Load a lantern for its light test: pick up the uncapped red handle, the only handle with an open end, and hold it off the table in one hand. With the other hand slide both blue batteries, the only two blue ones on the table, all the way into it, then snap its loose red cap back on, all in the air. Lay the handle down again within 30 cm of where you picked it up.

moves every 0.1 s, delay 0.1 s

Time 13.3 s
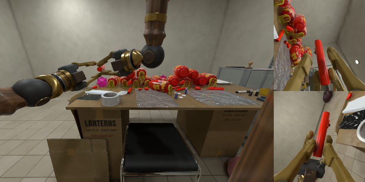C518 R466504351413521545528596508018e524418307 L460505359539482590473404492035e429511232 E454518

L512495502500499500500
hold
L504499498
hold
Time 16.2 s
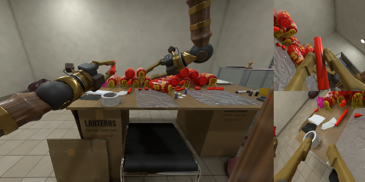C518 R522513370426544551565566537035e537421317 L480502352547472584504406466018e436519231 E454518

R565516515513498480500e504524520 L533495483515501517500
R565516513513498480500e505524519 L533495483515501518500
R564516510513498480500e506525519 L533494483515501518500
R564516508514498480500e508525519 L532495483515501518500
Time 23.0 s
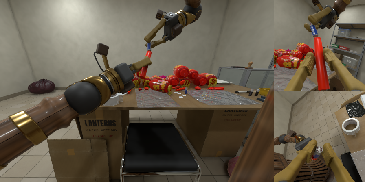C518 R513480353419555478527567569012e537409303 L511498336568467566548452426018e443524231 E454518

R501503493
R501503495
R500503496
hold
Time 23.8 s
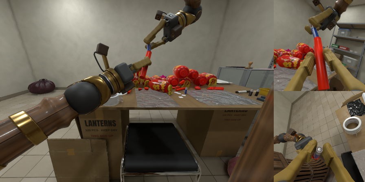C518 R512482351420556477527567569012e536409302 L511498336568467566548452427018e443524231 E454518

R503500497503506507500
R505500496503508508500
R505501496503508508500
R505502496503508507500
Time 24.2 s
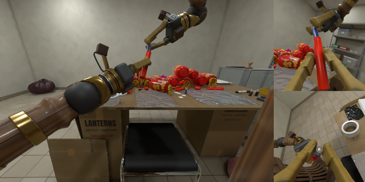C518 R513482350415550485527567570012e539408301 L511498336568467566548452427018e443524231 E454518

R504503495503506506500
R503503495502504505500
R502504494501502503500
R501504494
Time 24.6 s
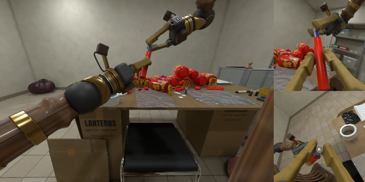C518 R514483349411544492527566570012e542407301 L511498336568467566548452426018e443524231 E454518

R500504494
R500504495
R500504496
R501502497
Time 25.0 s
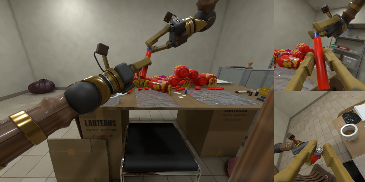C518 R513485348410544493527567570012e543407301 L511498336568467566548452426018e443524231 E454518

hold
hold
hold
hold
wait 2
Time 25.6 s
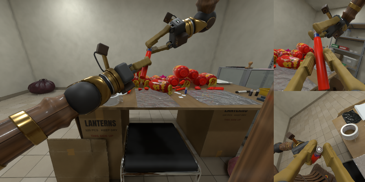C518 R513485347410544493527567570012e542407301 L511498336568467566548452426018e443524231 E454518

R502499499
hold
hold
R502499499500500500518
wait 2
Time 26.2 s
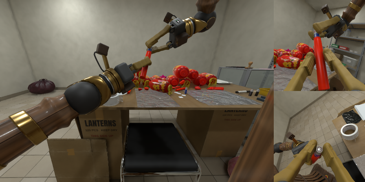C518 R513485347410544493527567570017e543407301 L511498336568467566548452426018e443524231 E454518

hold
hold
hold
R505497501
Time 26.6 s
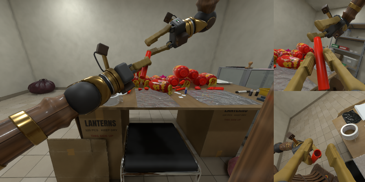C518 R513485347410543493527567570030e543407301 L511498336568467566548452426018e443524231 E454518

R516488509501501499500e497505507
R529483518502503498500e502504508
R543491527505509495500e506506512
R551506532507514492500e507509517
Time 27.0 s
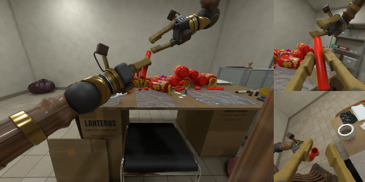C518 R519482351411545495529565570030e544407301 L511498336568467566548452426018e443524231 E454518

R554521534509518490500e506513521
R555529534509519489500e504516523
R555533533510520488500e504517524
R555534533510520488503e504518524
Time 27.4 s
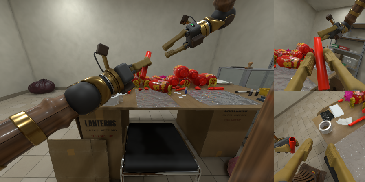C518 R536488362417554516549555568030e549409305 L511498336568467566548452427018e443524231 E454518

R555534533510521488500e504519524
R555535533510521488500e504520524
R556535533510521487500e505521524
R556534532511521487500e505523524
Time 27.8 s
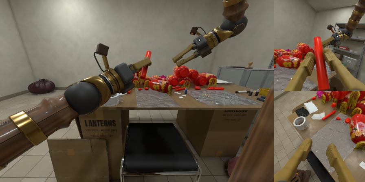C518 R554500374431560540570540559033e553413312 L511498336568467566548452427018e443524231 E454518

R556534532511521487500e505524524
R556533532510521488500e506526525
R556533532510521488500e506528525
R557533532510522488503e506531525
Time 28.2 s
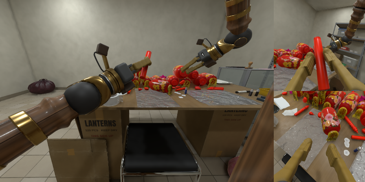C518 R572511385452563561586523545033e558420319 L511498336568467566548452427018e443524231 E454518

R556534532510521487500e506534525
R553535533510520488500e505537525
R546536535509518490500e505541525
R535537535507515492500
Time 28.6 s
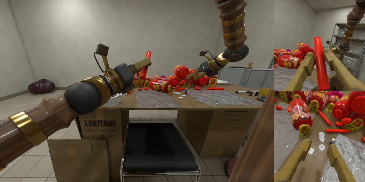C518 R590523396475560576596507526036e563430327 L511498336568467566548452427018e443524231 E454518

R520535533
R508529528502505497500
R502518517
hold
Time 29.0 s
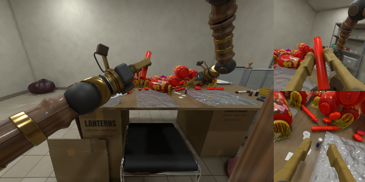C518 R596534407487558581599500516036e567443333 L511498336568467566548452427018e443524231 E454518

R500502501
hold
hold
hold
R501499499
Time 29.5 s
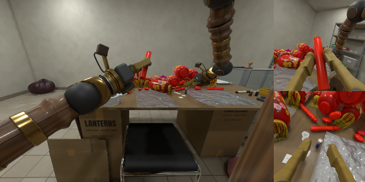C518 R596535408487557581599500515036e567445334 L511498336568467566548452426018e443524231 E454518

R500499499
hold
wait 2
R501508509
R501516519
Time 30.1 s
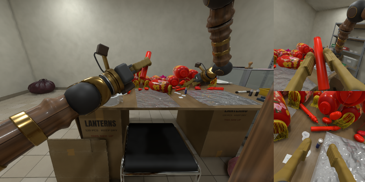C518 R596535408487557581599500515036e567445334 L511498336568467566548452426018e443524231 E454518

R500522525
R500522525
R499517520
R500513514
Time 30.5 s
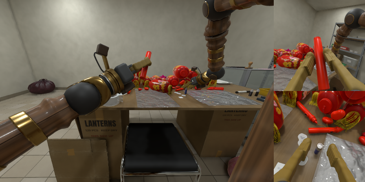C518 R596542416487557581599500516036e570452336 L511498336568467566548452427018e443524231 E454518

R500507508
hold
R501500500
hold
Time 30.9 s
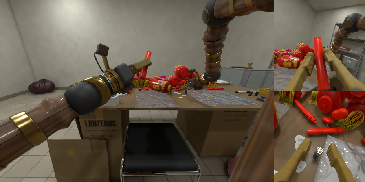C518 R595545419487557581599500516036e571456337 L511498336568467566548452426018e443524231 E454518

R501499498500500500470
hold
hold
R500499499
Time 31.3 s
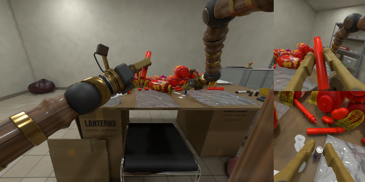C518 R596545419487557581599500515013e572456337 L511498336568467566548452426018e443524231 E454518

hold
hold
hold
hold
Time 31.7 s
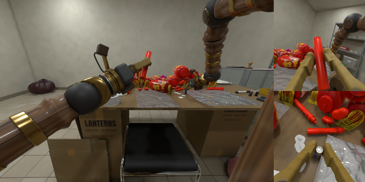C518 R595545419487557581599500515012e571456337 L511498336568467566548452426018e443524231 E454518

R500496498
R500483495e488492500
R498466489500500501500e483477496
R490453481499498503500e479462491
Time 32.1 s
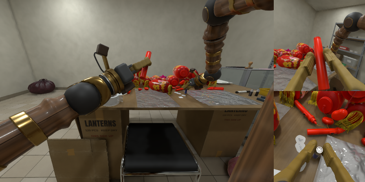C518 R595543419487557581599500515012e571455336 L511498336568467566548452426018e443524231 E454518

R479449473497497505500
R468452467495494507500
R459457464494493508500
R455460462493492509500e474457476
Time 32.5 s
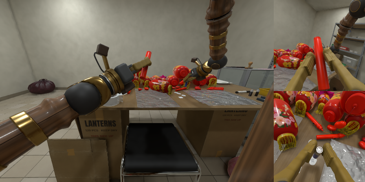C518 R588527410481559578598506519012e565440332 L511498336568467566548452426018e443524231 E454518

R453462461493492509500e473460475
R452462460492491509500e474463473
R452462460492491509500e475465471
R452463460492491510500e476467469
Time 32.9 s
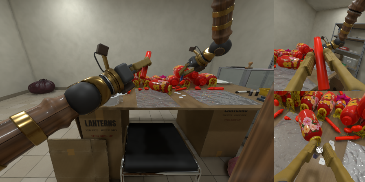C518 R572514398469562572595517526012e559424322 L511498336568467566548452426018e443524231 E454518

R452463461492492510500e476470468
R452463461492492510500e476473466
R452462460493491510500e476475465
R452462460493491510500e473479465
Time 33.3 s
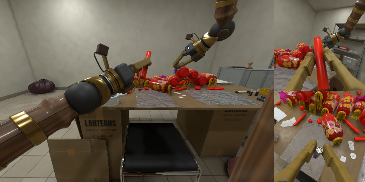C518 R556502385456564563590530532012e553412310 L511498336568467566548452426018e443524231 E454518

R452462460493491509500e462485468
R452462460492491509500e459488468
R452462460492491509500e455493469
R452462460492491510500e456496468
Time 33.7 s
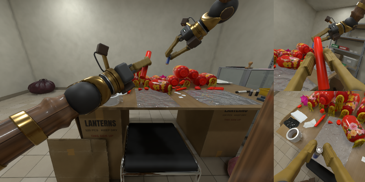C518 R540489373444563554583542537012e544404296 L511498336568467566548452426018e443524231 E454518

R453463460493491510500e454501469
R455469460493492509500e455505471
R460477462494493508500e463505474
R470492467e473506484
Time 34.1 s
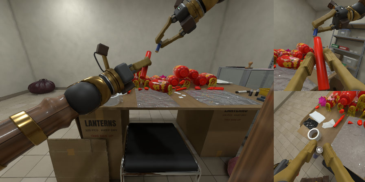C518 R524478360433560544574553540012e531402283 L511498336568467566548452426018e443524231 E454518

R482505474497497503500e481506494
R491509483
hold
R500502496500499500500
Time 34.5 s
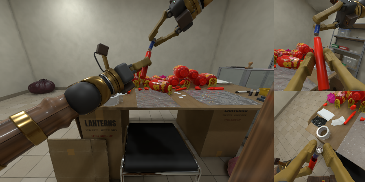C518 R517479352430559539571557541012e526402277 L511498336568467566548452426018e443524231 E454518

hold
hold
hold
hold
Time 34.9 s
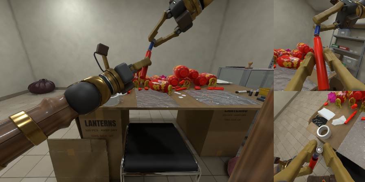C518 R517479352429559539571557542012e526402277 L511498336568467566548452426018e443524231 E454518

hold
R503499500
hold
hold
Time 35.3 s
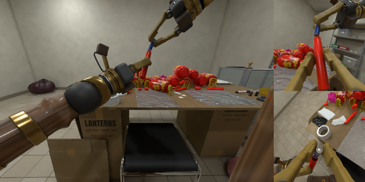C518 R517479352429559539571557542012e526402277 L511498336568467566548452426018e443524231 E454518

hold
hold
R501500498
R500501497
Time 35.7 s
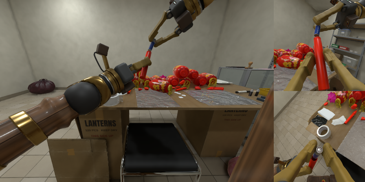C518 R517479352429559539571557542012e526402277 L511498336568467566548452426018e443524231 E454518

R499503495500499499500
R498503495
R499504495
R500503495
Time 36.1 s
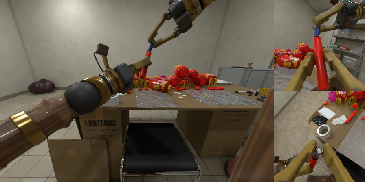C518 R517480351429560538571557542012e525402277 L511498336568467566548452426018e443524231 E454518

hold
R502501497
R503499497
R503500497499499499500
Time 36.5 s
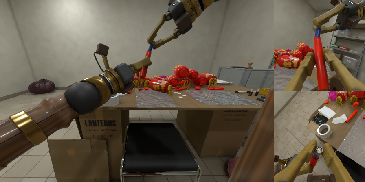C518 R516481350429560538571557542012e525402276 L511498336568467566548452426018e443524231 E454518

R502500498497498498500
R500501499495496496500
R499502500492494495500
R498504499491493495500
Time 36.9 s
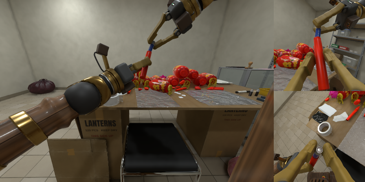C518 R516482350430563534571556542012e525402277 L511498336568467566548453426018e443524231 E454518

R497505499491493495500
R497505498493494496500
R497505498495496497500
R498505496497497498500
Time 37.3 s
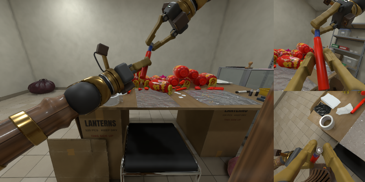C518 R515483350431569522571557542012e524403280 L511498336568467566548452427018e443524231 E454518

R499505496
R500505495
R500504495
R500503495
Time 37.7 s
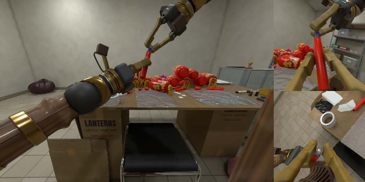C518 R514485349432571519571557542012e523404281 L511498336568467566548452427018e443524231 E454518

hold
R501500498
hold
hold
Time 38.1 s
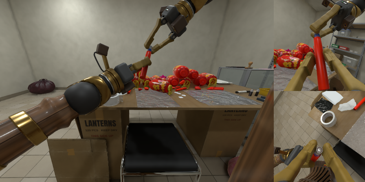C518 R514486348432571519571557542012e523404280 L511498336568467566548452427018e443524231 E454518

R501499499500500500518
hold
hold
hold
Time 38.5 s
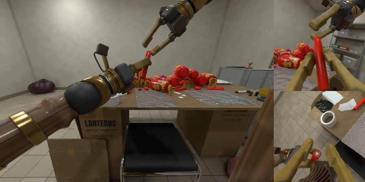C518 R514486348432571519571557542030e523404280 L511498336568467566548452426018e443524231 E454518

hold
hold
R507493504e492506509
R515481511501500499500
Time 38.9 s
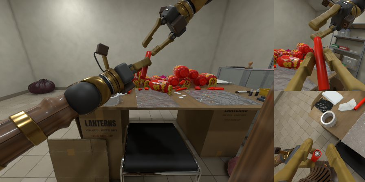C518 R514486348432571519571557542031e523404280 L511498336568467566548452426018e443524231 E454518

R518482525504500498503
R515498540508500496500
R509518552512500495500
R504533558514499494500e492528553
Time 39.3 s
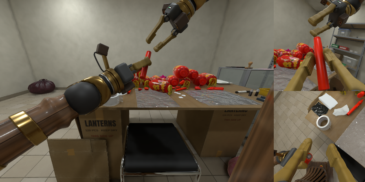C518 R518483357434571523572552545034e525404284 L511498336568467566548452426018e443524231 E454518

R502539559515499494503e489534554
R501542559516500493500
R500543559516500493500
R500542559516500493500
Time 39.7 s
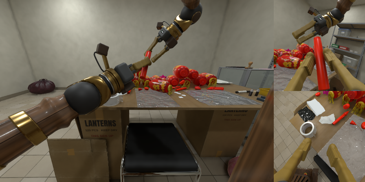C518 R519495377439571534575539554037e525412299 L511498336568467566548452427018e443524231 E454518

R500542558516500493505e491547546
R500542558516500494500e491551544
R499542558516500494500e492555542
R500542558516501493500e494558540
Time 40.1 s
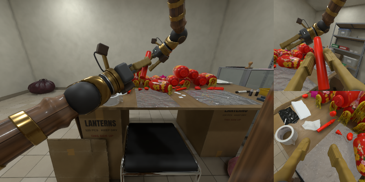C518 R518509397444569545576523560042e524424314 L511498336568467566548452427018e443524231 E454518

R499542556515501493503e496561537
R499542554515500494500e499564534
R497543549513500495500e501566530
R494545543510500496500e502568526
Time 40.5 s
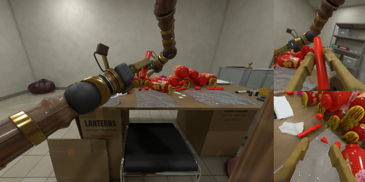C518 R517523416448565556577507563045e525440325 L511498336568467566548452427018e443524231 E454518

R491544533507501497500
R489541523
R491531514
R495518506
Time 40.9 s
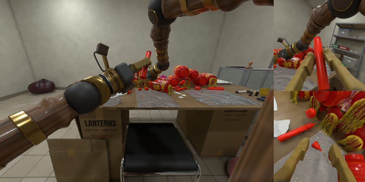C518 R514538428450563560577500563045e526458332 L511498336568467566548452427018e443524231 E454518

hold
hold
hold
hold
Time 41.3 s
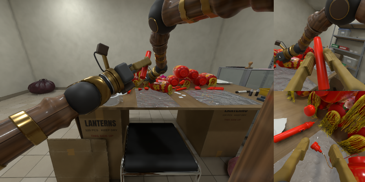C518 R513541430451562561578500563045e527463334 L511498336568467566548452426018e443524231 E454518

hold
hold
R500500497
hold
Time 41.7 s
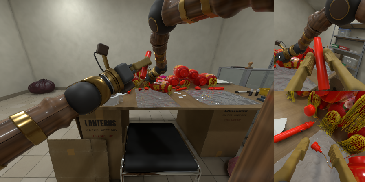C518 R513541430451562561578500563045e527463334 L511498336568467566548452426018e443524231 E454518

hold
hold
R498508500
R494516503500499501500
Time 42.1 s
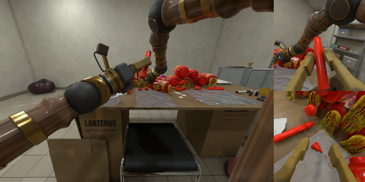C518 R513541430451562561578500563045e527463334 L511498336568467566548452426018e443524231 E454518

R493521505
R495520504
R497515502
R498511500
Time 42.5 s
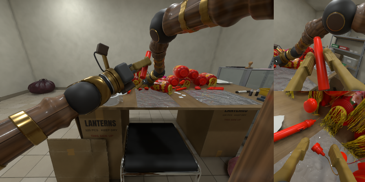C518 R510548432450562560577501564045e528469335 L511498336568467566548452427018e443524231 E454518

R499506499
hold
hold
R502499497
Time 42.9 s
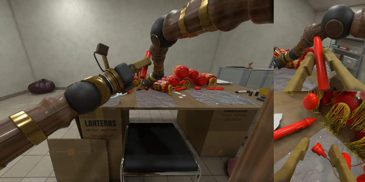C518 R509551433450562561577501563045e529473335 L511498336568467566548452426018e443524231 E454518

hold
hold
hold
R501498496501500500476
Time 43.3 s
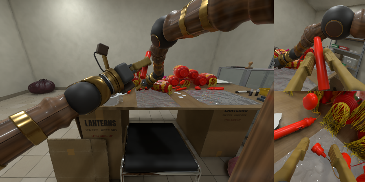C518 R510551433450562561577501563045e529473336 L511498336568467566548452426018e443524231 E454518

Re497515498
R501498496500500500500
hold
hold
